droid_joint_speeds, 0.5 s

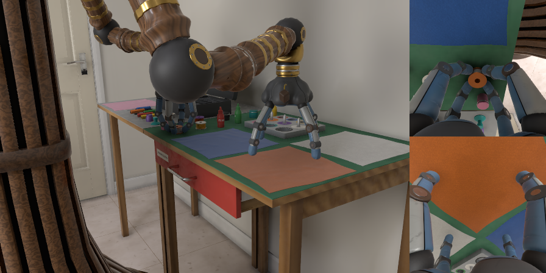R joints -93 -29 76 112 29 -103 -64, 512 -286 858, 0 0 -100, 0 100 0, 195, tips 0 -110 179, 109 0 179, 0 109 179, -109 0 179. L joints 62 52 -130 125 37 -86 123, 376 126 841, 0 0 -100, -71 -71 0, 36, tips 0 26 180, 28 0 179, 0 -29 179, -28 0 179. Torso joints 503. Base. Camera -126 -1003 1134, 46 85 -26, 87 -48 -3

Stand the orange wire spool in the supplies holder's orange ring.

[0.00, 0.00, 0.00, 0.00, 0.00, 0.00, 0.00, 0.00, 0.000, 0.000, 0.000, 0.000, 0.000, 0.000, 0.000, 0.000, 0.000, 0.000, 0.000, 0.000, 0.00, 0.00, 0.00, 0.00, 0.00, 0.00, 0.00, 0.90, 0.000, -0.008, -0.010, -0.016, 0.000, -0.013, 0.000, 0.017, -0.014, 0.018, 0.000, -0.013, 0.000, 0.000, 0.000, 0.000]
